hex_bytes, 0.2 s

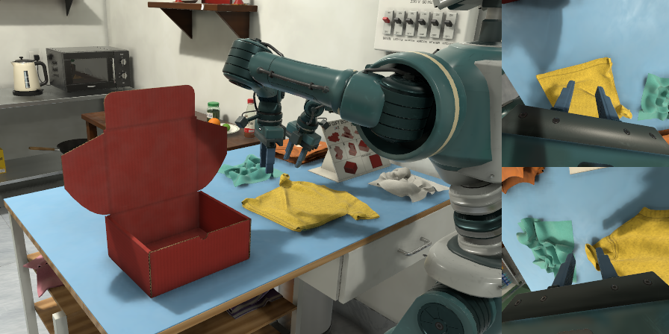R 154 488 1458, -25 94 22, 72 33 -61, 40. L 56 423 1206, -1 100 1, -28 -1 96, 40. Base. Camera 570, 1 33 94, 100 -3 0

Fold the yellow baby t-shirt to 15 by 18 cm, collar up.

8267DE72B7D18027E9A3C800800800800800800A3E800800800
